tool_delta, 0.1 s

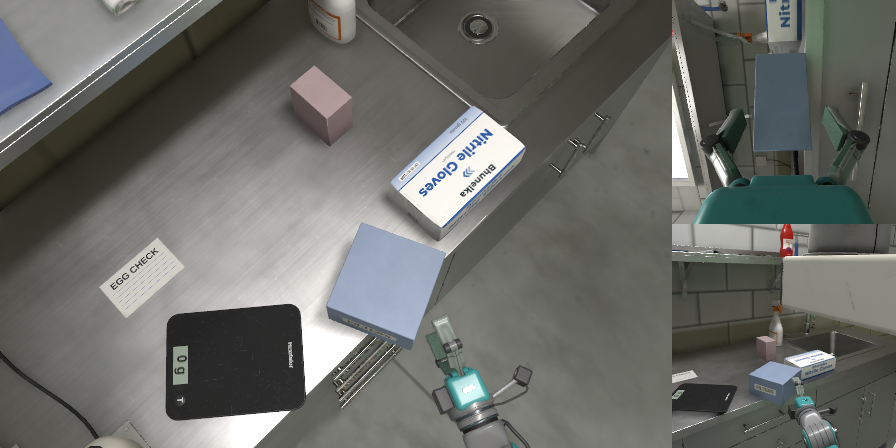R 117 1039 242, -36 0 93, 1 100 0, 95. Camera 1985, -4 93 37, 100 4 0

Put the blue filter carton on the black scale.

R499499504500500500500
